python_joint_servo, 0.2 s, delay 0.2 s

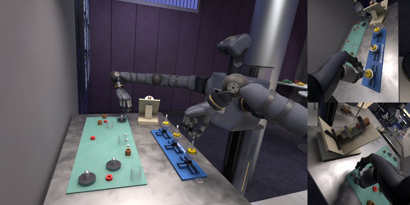R joints 86 48 -80 64 122 -98 -93, 556 -305 916, 0 0 -100, -38 92 0, 25, tips 15 27 124, 24 67 125, 6 67 125, -10 40 66, -21 39 60. L joints 74 77 -52 126 102 -73 -3, 415 242 1006, 0 0 -100, -61 79 0, 7, tips 15 -35 124, 24 -56 126, 6 -57 125, -10 -42 58, -22 -41 52. Torso joints 602. Base. Camera 777 749 1281, -35 -90 -27, -94 34 8
right.servo_j([1.496, 0.838, -1.401, 1.109, 2.123, -1.711, -1.630])
right.gripper.move(0.025)
right.move_thumb(0.015, 0.027, 0.124)
right.move_index(0.024, 0.067, 0.125)
right.move_middle(0.006, 0.067, 0.125)
right.move_ring(-0.010, 0.040, 0.066)
right.move_little(-0.021, 0.039, 0.060)
left.servo_j([1.292, 1.338, -0.901, 2.197, 1.784, -1.282, -0.046])
left.gripper.move(0.007)
left.move_thumb(0.015, -0.035, 0.124)
left.move_index(0.024, -0.056, 0.126)
left.move_middle(0.006, -0.057, 0.125)
left.move_ring(-0.010, -0.042, 0.058)
left.move_little(-0.022, -0.041, 0.052)
torso.move(0.602)
base.move(0.000, 0.000, 0.000)

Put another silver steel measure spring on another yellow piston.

right.gripper.move(0.026)
right.move_thumb(0.015, 0.026, 0.124)
right.move_index(0.024, 0.067, 0.126)
right.move_middle(0.006, 0.067, 0.126)
left.servo_j([1.274, 1.344, -0.908, 2.199, 1.773, -1.264, -0.054])
left.gripper.move(0.000)
left.move_thumb(0.016, -0.043, 0.122)
left.move_index(0.022, -0.050, 0.124)
left.move_middle(0.006, -0.055, 0.124)
left.move_little(-0.021, -0.041, 0.053)
